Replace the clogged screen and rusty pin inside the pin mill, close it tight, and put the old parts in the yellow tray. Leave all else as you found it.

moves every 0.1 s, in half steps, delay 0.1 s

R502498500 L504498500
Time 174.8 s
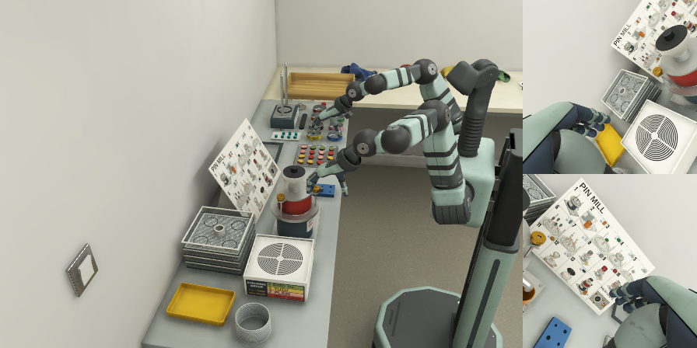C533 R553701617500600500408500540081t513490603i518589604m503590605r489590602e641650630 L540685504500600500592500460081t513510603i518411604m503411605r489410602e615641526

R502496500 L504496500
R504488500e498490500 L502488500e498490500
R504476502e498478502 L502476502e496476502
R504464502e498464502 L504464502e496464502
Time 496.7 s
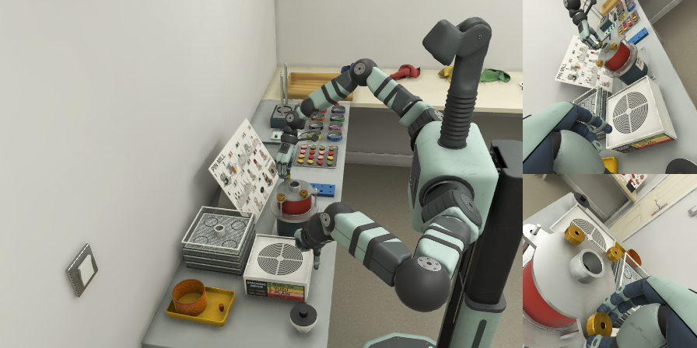C533 R514727589500600500433500426019t510522604i520554604m505553605r491536547e587637606 L524707462500600500532500405041t513498604i512424606m505463563r492466556e564647381

R502504496500614500500
R502504496500614500500t506521494
R502504496500614500500
R502504498502610500500e456484466
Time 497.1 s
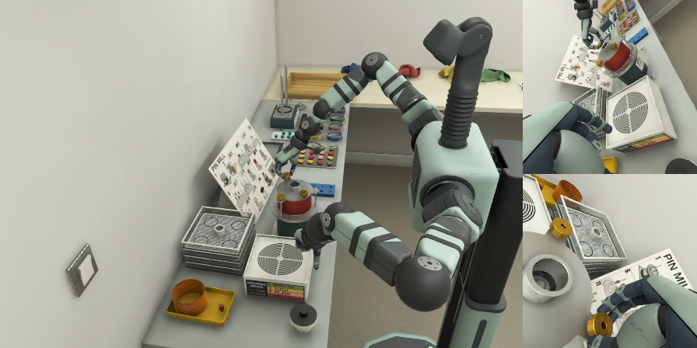C533 R514727589500600500400500498019t510522604i520554604m505553605r491536547e590633606 L524707462500600500532500405041t513498604i512424606m505463563r492466556e564647381

R502504498502606500500
R504504498502604500500t507520494e417492434
R502504498502604500500
R502502500502592502500
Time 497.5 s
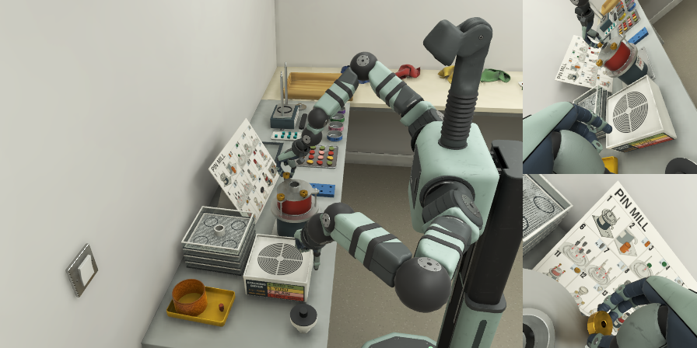C533 R514727589501600500431501572019t512523604i520555605m505554605r491536547e576630594 L523707462500600501532500405041t513498604i512424606m505463563r492466556e564647381

R502502498502572502500
R502502500500544502500
Ri499490497m500492497
R502502500500504500500
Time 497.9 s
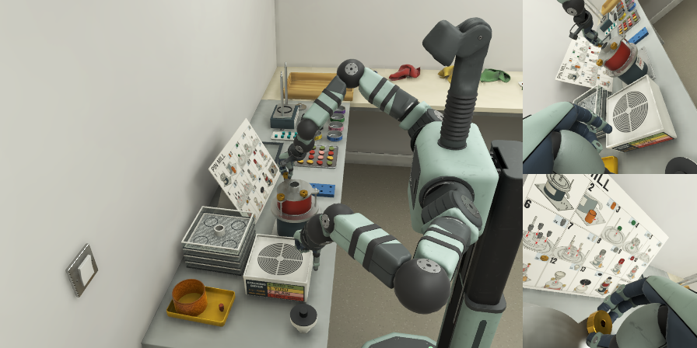C533 R514727589500600500452500588019t512524604i520556605m505554605r491536547e568631586 L523708462500600501532501405041t513498604i512424606m505463563r492466556e564647381

hold
Rt504518494i498491497
R500504500t502509498i499496499m500496499
R500504502t500499500i501500500m499500500
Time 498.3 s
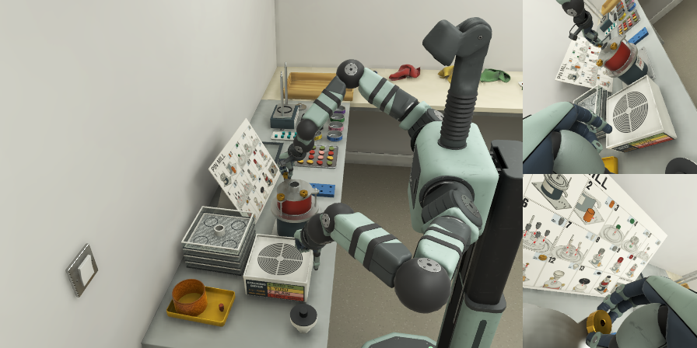C533 R514727589500600500452500588019t513523604i520556605m505554605r491536547e568631585 L523707462500600501532501405041t513498604i512424606m505463563r492466556e564647381

R500502502500498500500i500501500m500501500
R500502502498496500500i500501500m500501500
R502502502498488500500t501500500i500501500m500501500
R502500502500478502500t500499500i500502500m500502500
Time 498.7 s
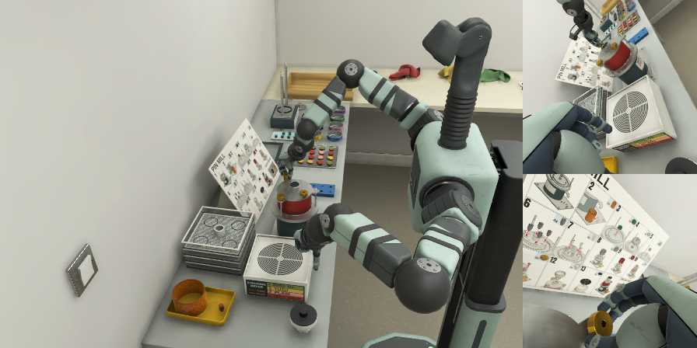C533 R514727589501600500449501586023t513521605i521557605m505556605r491536547e569631587 L523708462500600501532501405041t513498604i512424606m505463563r492466556e564647381

R502500500500454502500t500495500i500505500m500506500r500500501
R502500500500424500500t500493500i500506500m500507500r500499504
R502502500498404500500t500495500r501498505e575496569
R502500502498398500500t500498500i499502500r501498506
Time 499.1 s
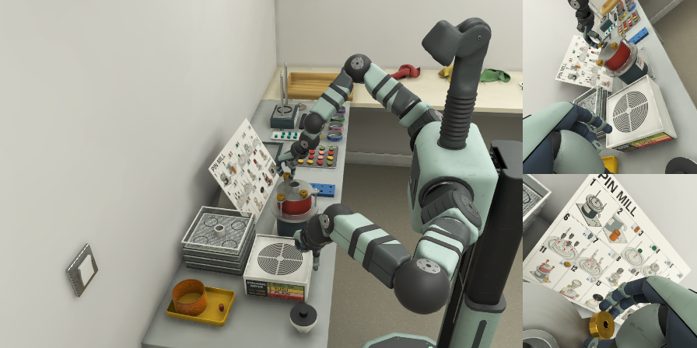C533 R514728589501600500415500553035t513515605i521563605m505562605r491534550e580630597 L523708462500600501532501405041t513498604i512424606m505463563r492466556e564647380

R502498500498396500500r500499505
R502498498498392500500
R502500498498386502500
R500498500498382502500
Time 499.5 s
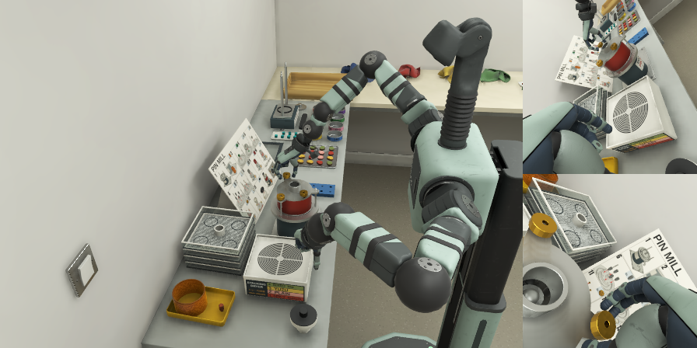C533 R514728589501600500402501479036t513515605i520563605m505563605r491533555e591633607 L524707462500600501532501405041t513498604i512424606m505463563r492466556e564647381

R502498500500380502500r500500501
R502498500500382502500
R504498498500382500500
R504496498500382500500
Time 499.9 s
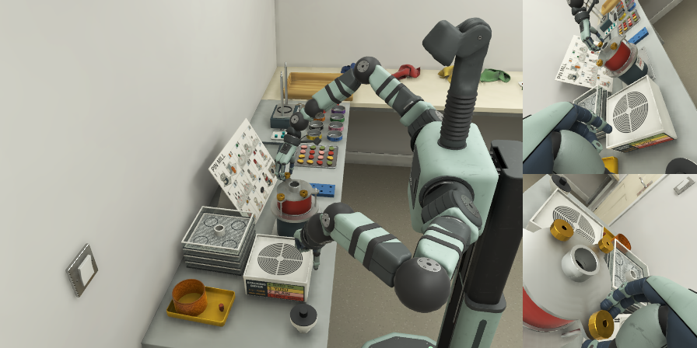C533 R514728590500600501452500412036t513515605i520563605m505563605r491533556e582638603 L523707462500600500532500405041t513498604i512424606m505463563r492466556e564647381

R506496497500382500500
R506498499500384498500
R506498499500384498500
R504498500500384498500
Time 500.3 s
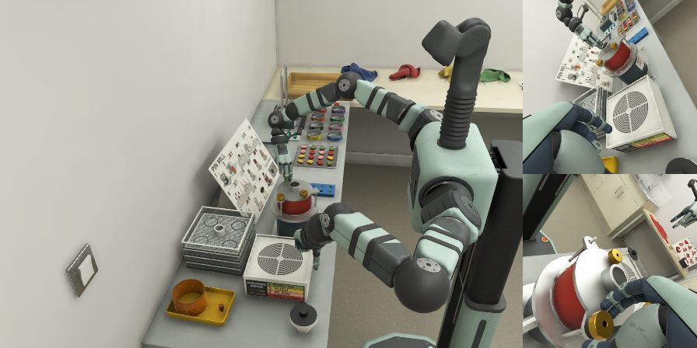C533 R514728589500600500535500406036t513515605i520563605m505563605r491533556e566648592 L523708462500600501532501405041t513498604i512424606m505463563r492466556e564647380

R504496500500384498500
R504496502500384500500e453544434
R504498502500384500500
R504498500500384500500
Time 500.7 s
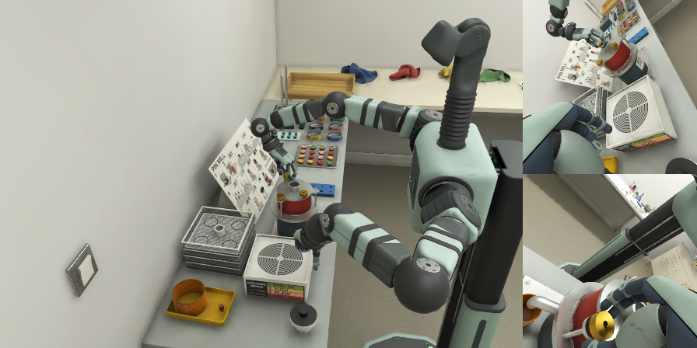C533 R514728590500600500593500464036t513515605i520563605m505563605r491533556e556657579 L523708462500600501532501405041t513498604i512424606m505463563r492466556e564647380

R504498500502390500500
R504496502502412500500
R504498502500440498500
R506500501500470498500
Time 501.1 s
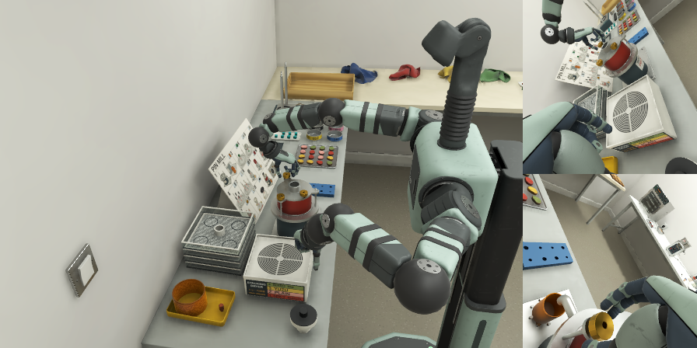C533 R514727589500600500596500527036t513515605i520563605m505563605r491533556e552657570 L523708461500600501532501405041t513498604i512424606m505463563r492466556e565647380

R506500501500490500500
R504498502
hold
Rt500502500i500499500m500498500
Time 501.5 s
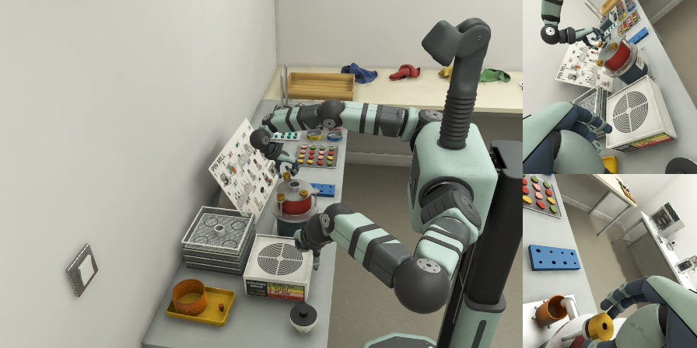C533 R514727589500600500595500532036t513515605i520563605m505563605r491533556e552657569 L523708462500600501532501405041t513498604i512424606m505463563r492466556e564647380

Rt500505500i500496500m500495500
Rt500505500m500495500
R504500500500502500500t500505500i500496500m500495500
Rt500504500i500496500m500495500
Rt500505500i500496500m500495500
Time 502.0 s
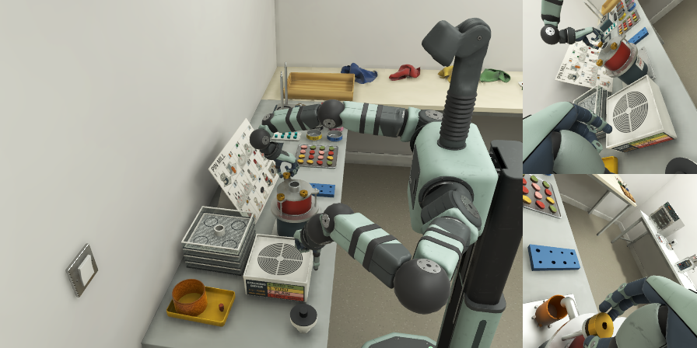C533 R514728589500600500595499531025t513520605i520559605m505557605r491533556e552657569 L523708462500600501532501405041t513498604i512424606m505463563r492466556e564647380

R504498502500502500500t500499500i500496501m500499500
R504498502500504500500i500496500
R504500500500506502500i500495500
R504500500498514502500t500505499i500498499m500497499
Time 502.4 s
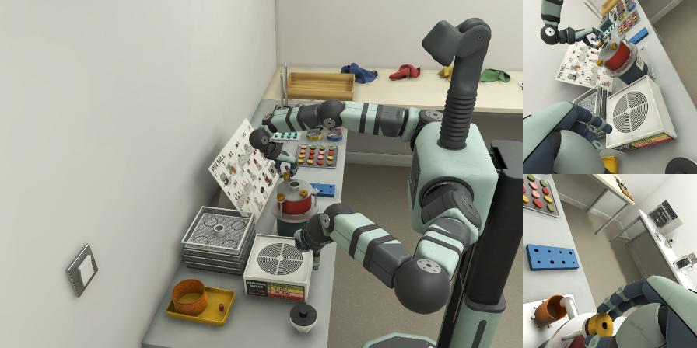C533 R514727589501600500596499529023t513520605i520555606m505556606r491533556e552657569 L523708462500600501532501405041t513498604i512424606m505463563r492466556e564647380

R504500500498528500500t501512497i499495498m500494497r500501498
R504500500500564500500t501518495i499492497m500491496r500500497
R506500497500596500500t502519494i499491497m500490496
R506498497500614502500t502519494i499490497m500489496r500500498
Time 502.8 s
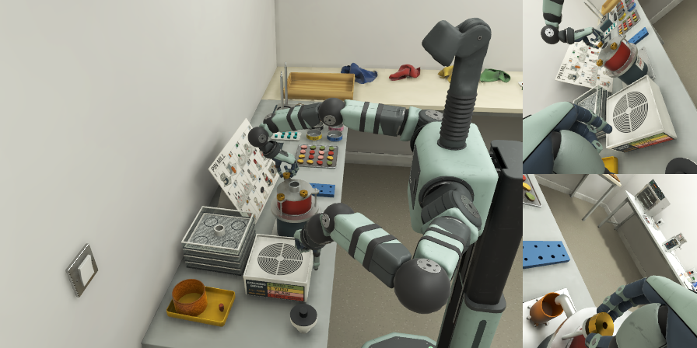C533 R514728589500600500599500486019t513523604i520553605m505555605r491534553e555657576 L523708462500600501532501405041t513498604i512424606m505463563r492466556e564647380

R506500497500616502500r500500498
R504500498500616500500r500500498
R504500498500616500500r500500498
R502500498500616502500
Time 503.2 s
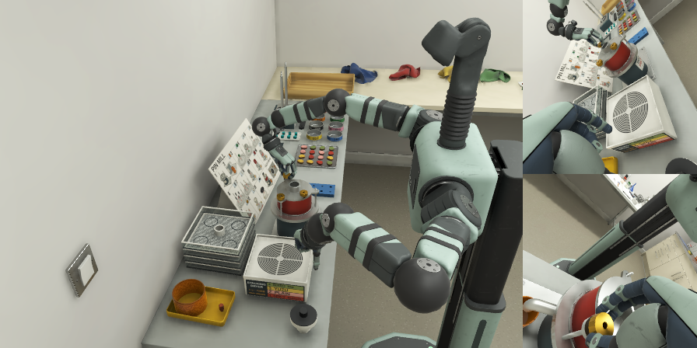C533 R515728589501600500564500423018t513523604i521553605m506555605r491534551e562651589 L524707462500600501532501405041t513498604i512424606m505463563r492466556e565647380

R502500498500616502500r500501498
R500500498500616500500
R500502498500616500500
R500502498500616502500i498492498r500501498
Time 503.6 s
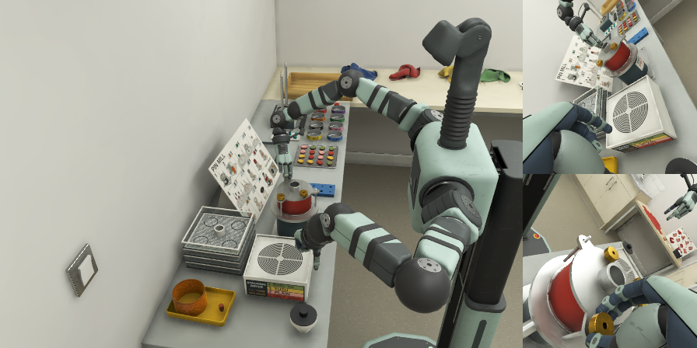C533 R515727589501600500485500401018t513523604i521552605m506555605r491535549e577640601 L524707462500600501532501405041t513498604i512424606m505463563r492466556e564647381

R500502498500616502500e575472543
R500504498500616500500
R500504498502616500500
R500504500502616500500t504520493r500501499
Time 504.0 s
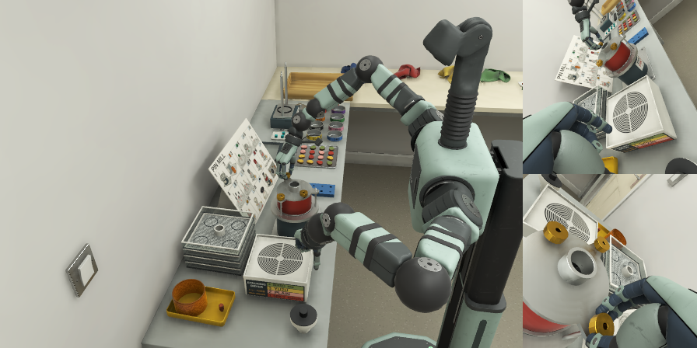C533 R514727589500600500416500446018t512522604i520552605m506555605r491536547e591634607 L524707462500600501532500405041t513498604i512424606m505463563r492466556e564647381

R500504502502616500500e488484485
R502504502502612500500
R502504502502606500500e439488454
R504504504502602498500
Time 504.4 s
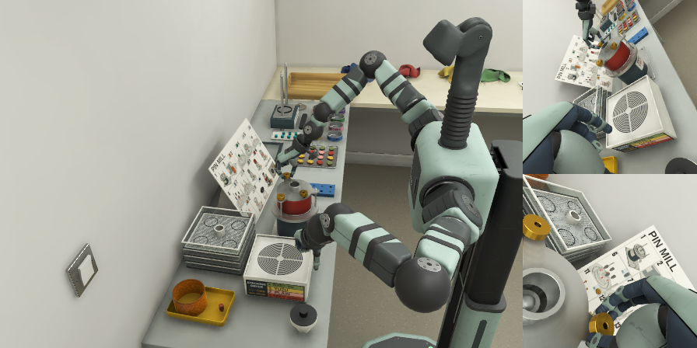C533 R514727589500600500403500524018t513523604i521553605m506555605r491536546e585631602 L523708462500600501532500405041t513498604i512424606m505463563r492466556e564647381

R504502504502602498500
R504502504502594500500
R504502502502574500500
R504502502500548500500t501519494m499490496
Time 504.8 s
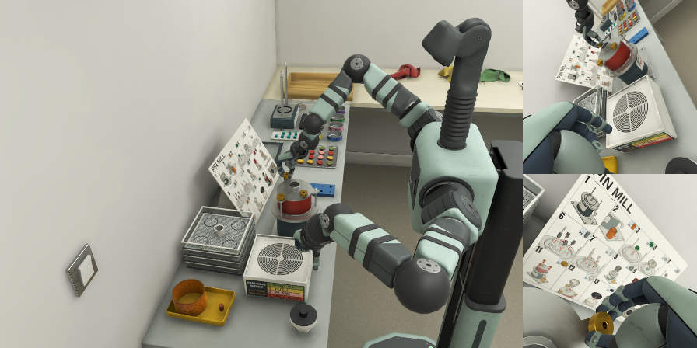C533 R514727589500600500439500579018t514523604i521553605m506555605r491536546e570630587 L523708461500600501532501405041t513498604i512424606m505463563r492466556e564647381

R504502502500524500500
hold
hold
hold
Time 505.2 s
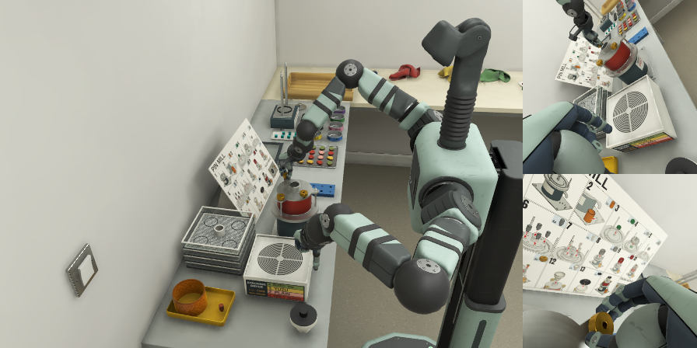C533 R514727589500600500453500588018t514523604i521553605m505555605r491536546e568631584 L523708462500600501532501405041t513498604i512424606m505463563r492466556e564647380

Rt501511497i499495498m500494498
R504502504500496500500t500501500i500499500m500499500
Rt500499500i500501500m500501500
R504502504498494498500
R504502502498484498500t500500499i500501500m500501500
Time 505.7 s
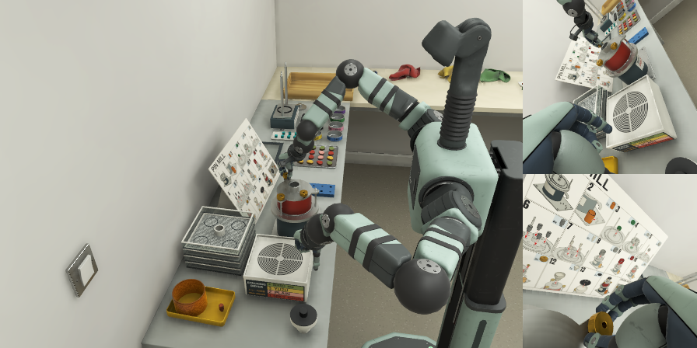C533 R514727589500600500451499587022t514521604i521555606m505556605r491536546e568631585 L523707462500600501532501405041t513498604i512424606m505463563r492466556e564647380

R502500502500470500500t500499500i500501500m500501500
R502500502500442500500t499496500i500504500m500504500e543498552
R502500500498416500500t498493500i499509499m500507500r500499504
R502500500498400502500i499507500e577496571
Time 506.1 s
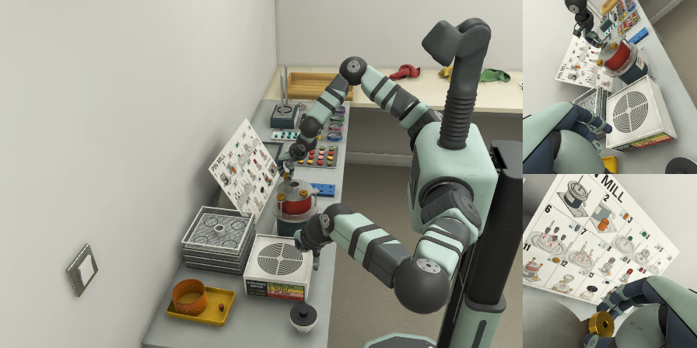C533 R514728589501600500427501568027t514518604i521558606m505559605r491536546e577630595 L523708461500600501532501405041t513498604i512424606m505463563r492466556e564647380

R502500500498396502500t499498500i499504500m500503500r500499504
R502498500498394500500r500499504
R500498498498388500500r500499504
R498496498498384502500r500499504
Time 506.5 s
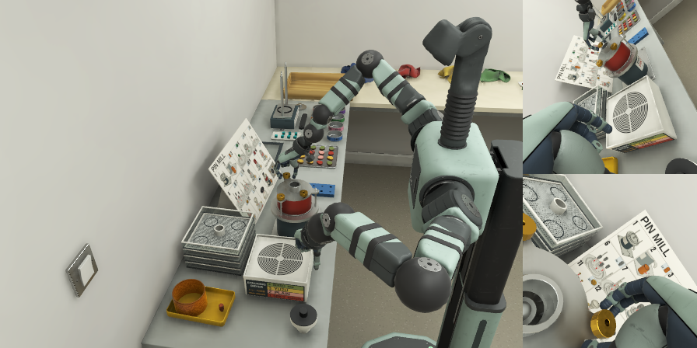C533 R515728589501600500400501501036t513515604i520564605m505563605r491535552e590632606 L524707462500600501532501405041t513498604i512424606m505463563r492466556e564647381

R500496500498382502500
R502498502498382502500
R504498500500382502500
R504498498500382500500
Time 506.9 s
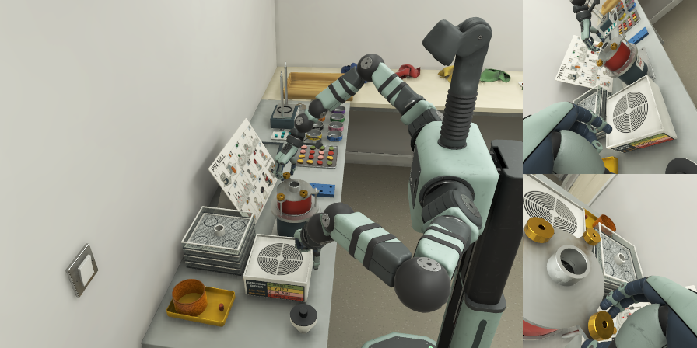C533 R514728590500600500441500419036t513515604i520564605m505563605r491534555e584637604 L523707462500600500532500405041t513498604i512424606m505463563r492466556e564647381

R504496498500382498500
R504498498500382498500
R504498500500384500500
R506498499500384500500
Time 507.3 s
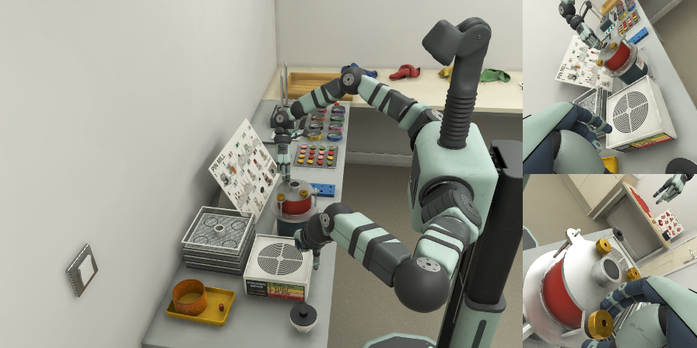C533 R514728589500600500522501403036t513515604i520564605m505563605r491534555e568647594 L523708462500600501532500405041t513498604i512424606m505463563r492466556e564647380

R506496499500384498500e439558434
R504496500500384498500
R504496498500384498500
R504498500500384500500
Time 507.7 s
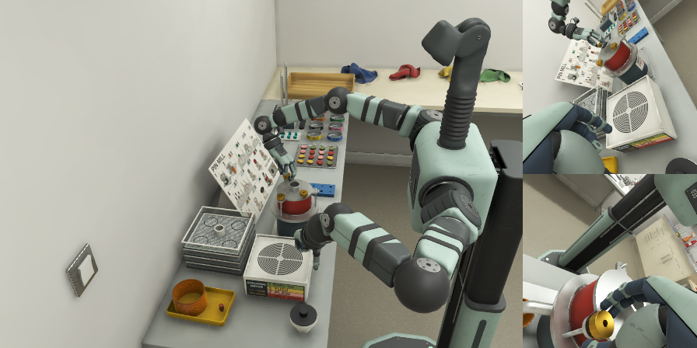C533 R514728589500600500588500452036t513515604i520564605m505563605r491534555e557656581 L523708462500600501532501405041t513498604i512424606m505463563r492466556e565647380

R504498502500384500500
R504498502500398500500
R504496500502424500500
R504498500500452500500
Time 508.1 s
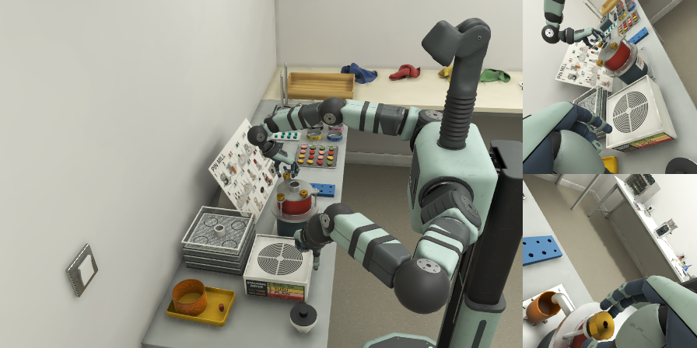C533 R514728589500600500599500517036t513515604i520564605m505563605r491534555e553657570 L523708462500600501532501405041t513498604i512424606m505463563r492466556e565647380

R504498502500478500500
hold
hold
hold
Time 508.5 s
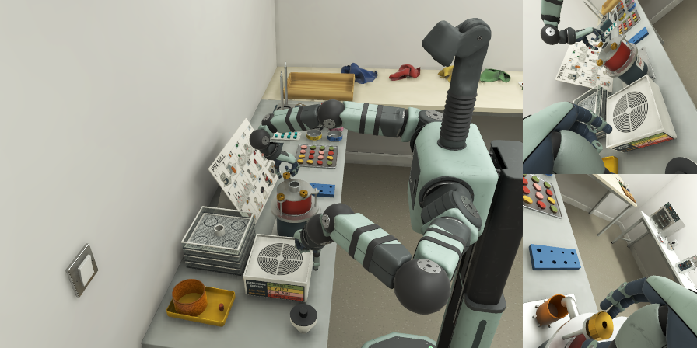C533 R514728589500600500595500532036t513515604i520564605m505563605r491534555e552657569 L523708462500600501532501405041t513498604i512424606m505463563r492466556e565647380

Rt500503500i500497500m500497500
Rt500505500i500495500m500495500
R504500500500502500500i500495500m500495500
Rt500504500i500495500m500495500
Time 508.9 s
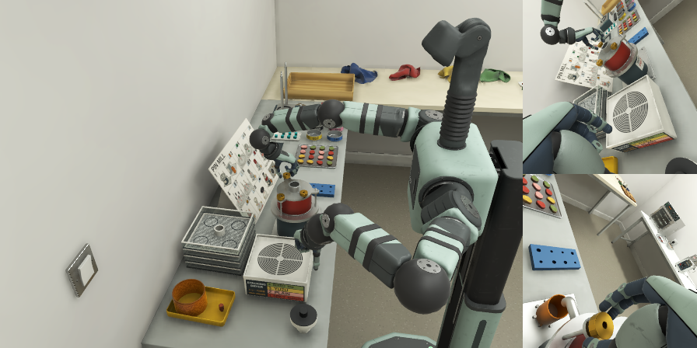C533 R514728589500600500595500531027t513519604i520559605m505558605r491534555e552657569 L523708462500600501532501405041t513498604i512424606m505463563r492466556e564647380

Rt500503500i500495500m500495500
R504500502500502500500t500503500i500495500m500499500
R504500502500504500500t499503500i500495500
R504500500500506500500t499504500i500498500
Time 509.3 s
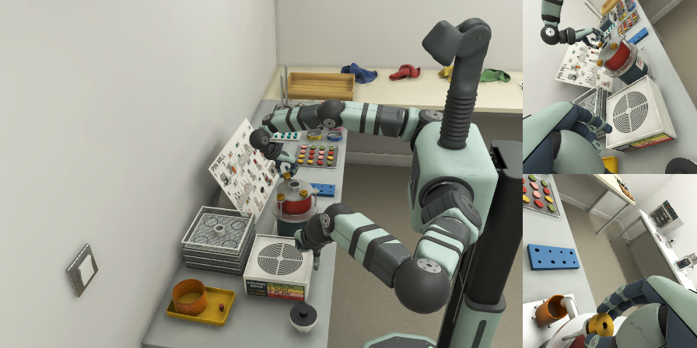C533 R514728589500600500596499529022t513522604i520554606m505557606r491534555e552657569 L523707462500600501532501405041t513498604i512424606m505463563r492466556e564647380

R504498500500514500500t500505499i499497499m500495498
R504500500498528502500t501512497i499493498m500491497r500500498
R504500500498564502500t502518494i498490497m499488496
R504500498500596502500r500500498
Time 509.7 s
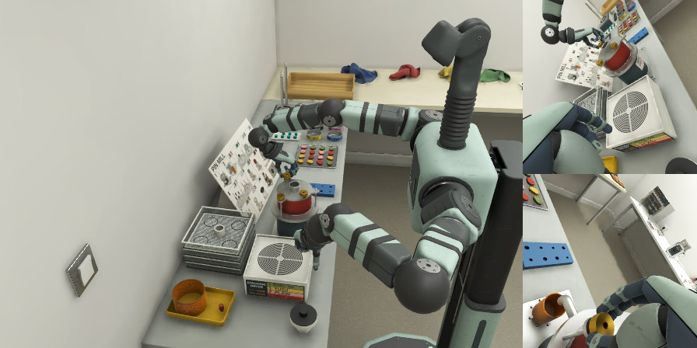C533 R514728590500600500600500506019t513524604i520554606m506556605r491534554e553657573 L523708462500600501532501405041t513498604i512424606m505463563r492466556e564647380

R504500498500614500500t502518494i498489496m499488496r500500498
R504500498500616500500r500500498
R502500498500616502500r500500498
R502500496500616502500r500500498
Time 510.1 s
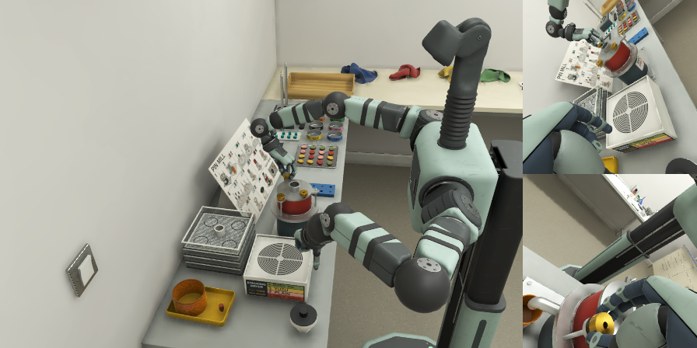C533 R515728590500600500572500431018t514524604i520554605m505556605r491534551e560654585 L524707462500600501532501405041t513498604i512424606m505463563r492466556e564647381

R500500498500618502500
R500502498500618502500r500501498
R500502498500616502500
R500502498500616500500
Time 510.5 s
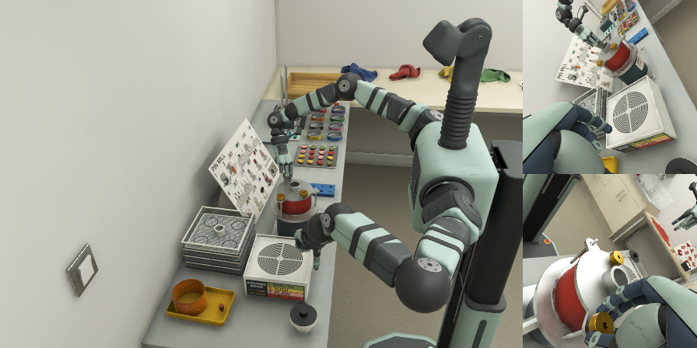C533 R515728589500600500496500400018t514523604i520553605m505555605r491535549e573643598 L524707462500600501532501405041t513498604i512424606m505463563r492466556e564647381

R498502500500616500500t499519494i499490497r500501498
R498502500500616500500
R500504500502618502500e566482536
R500504500502618500500
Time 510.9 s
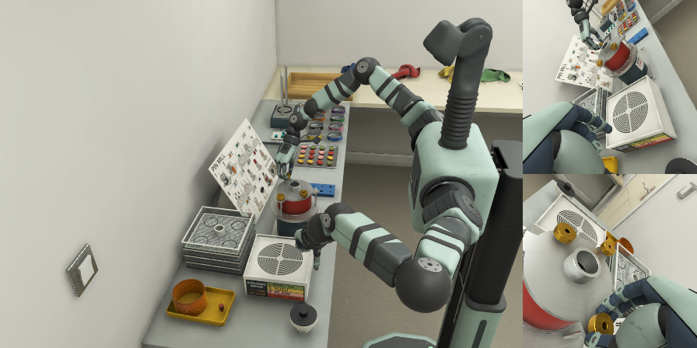C533 R514727589500600500422500437018t514522604i520552605m505554605r491536547e588636607 L524707462500600501532501405041t513498604i512424606m505463563r492466556e564647381

R500504502502616500500
R500504504502616500500
R502504504502612500500e465484471
R504504504502606500500
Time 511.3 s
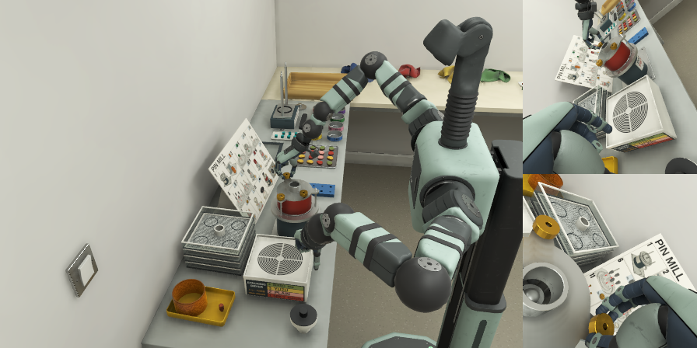C533 R514727589500600500403500524018t513523604i520552605m505555605r491536547e588632605 L523708462500600501532501405041t513498604i512424606m505463563r492466556e564647381

R505504506502602500500e421490437
R505502506502602500500
R507502505502594500500
R506502503502574500500
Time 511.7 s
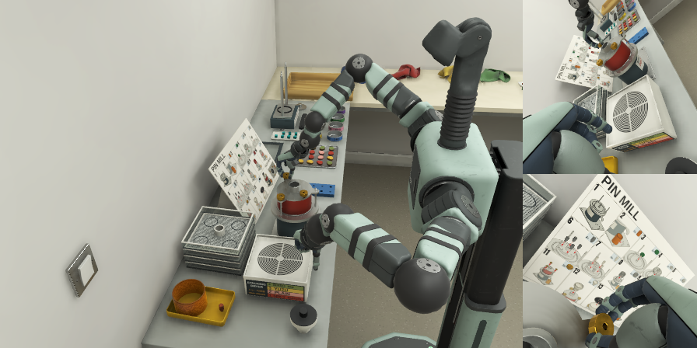C533 R514727589500600500434500575018t513523604i520552605m505555605r491536547e573630591 L523708461500600501532501405041t513498604i512424606m505463563r492466556e564647381

R506502503500550500500
R506502503500524500500
hold
hold
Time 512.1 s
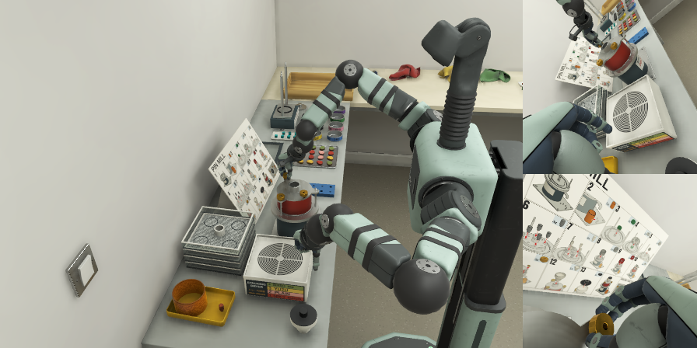C533 R514728589499600500452500588018t513523604i520552605m505555605r491536547e568631585 L523708462500600501532501405041t513498604i512424606m505463563r492466556e564647380

hold
R502498502500500500500t502520493m500490496
hold
R504500502
hold
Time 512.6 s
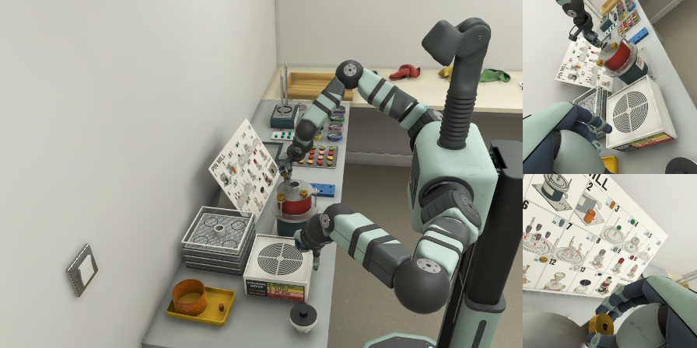C533 R513727589499600500453500588018t513523604i520552605m505555605r491536547e568631585 L523708462500600501532501405041t513498604i512424606m505463563r492466556e564647380

Rt501513497i499494499m500493498
Rt500503500i500499500m500498500
R506502503500498498500t500499500i500500499m499500500
R506502501500496498500i500500499m500501500
R506502501500492500500t499499500i500501500
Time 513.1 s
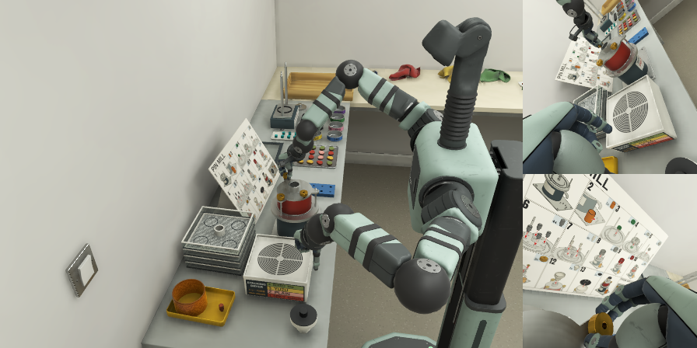C533 R514728589500600500451500587022t513521605i521554605m505556606r491536547e568631585 L523708462500600501532501405041t513498604i512424606m505463563r492466556e564647380

R504500502500482500500m500501500
R504500502498466500500t499496500i499503500m500504499
R502500500498436500500t500493499i499509499m500507499r500499503
R502500500498412500500t500495500i499510500r500499504
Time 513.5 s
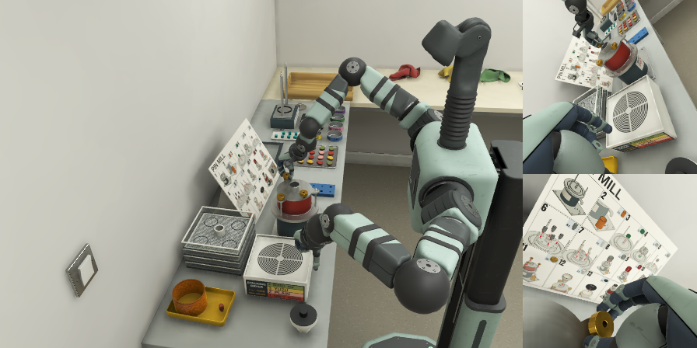C533 R514728589501600500430500572029t513517604i521558605m505560605r491535548e574630592 L523708462500600501532501405041t513498604i512424606m505463563r492466556e564647380

R502500500498400500500t500498500i499506500m500503500r500499505e577496567
R502500500498396500500i500501500r500499505
R500498500498392502500i500499500
R500498500498388502500
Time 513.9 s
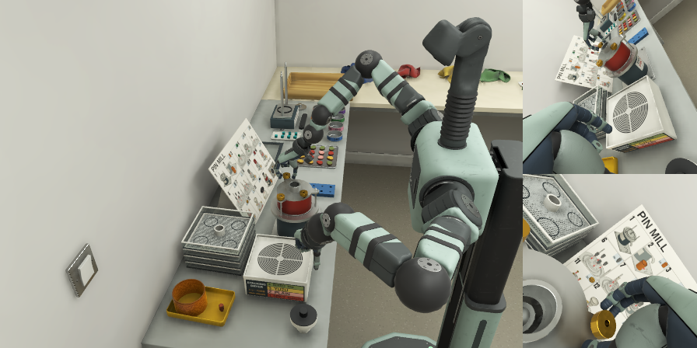C533 R514728589501600500400501507036t513515604i520564605m505563605r491534554e588631605 L524707462500600501532501405041t513498604i512424606m505463563r492466556e564647381

R500498500498382502500r500500501
R502498500500382502500
R502498500500382502500
R502496498500382500500
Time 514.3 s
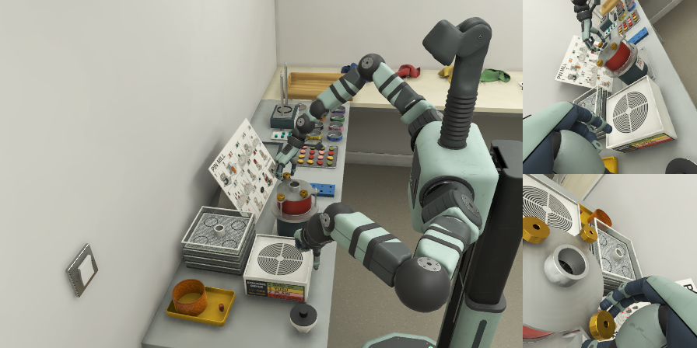C533 R514728589500600500428500430036t513515604i520563605m505563605r491534555e586636606 L523707462500600501532500405041t513498604i512424606m505463563r492466556e564647381

R504496500500382500500
R504498500498382500500
R506498499498384498500
R506498499500384498500
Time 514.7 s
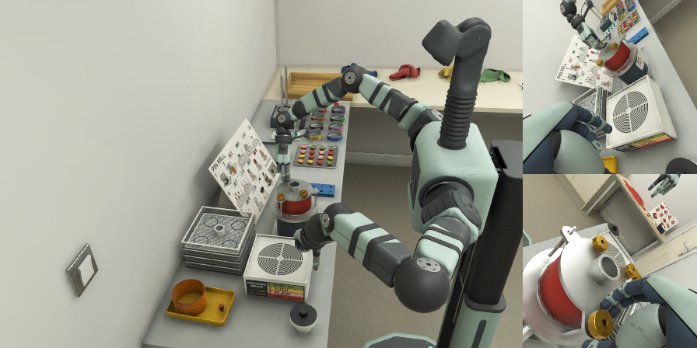C533 R514728589500600500516500401036t513515604i520563605m505563605r491534555e571645597 L523708462500600501532500405041t513498604i512424606m505463563r492466556e564647381

R504496500500384500500
R504496500500384500500
R504496500500384500500e449548431
R504498500502384500500
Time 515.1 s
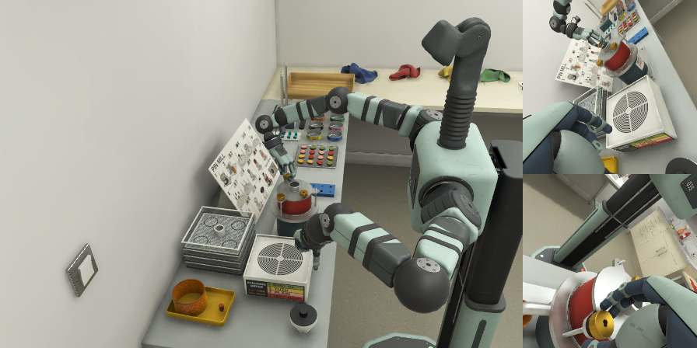C533 R514728590500600500585500447036t513515604i520563605m505563605r491534555e559656584 L523708462500600501532501405041t513498604i512424606m505463563r492466556e564647380

R504496498502384500500
R504496500502384500500e472514444
R504498502500402498500
R504500502500428498500
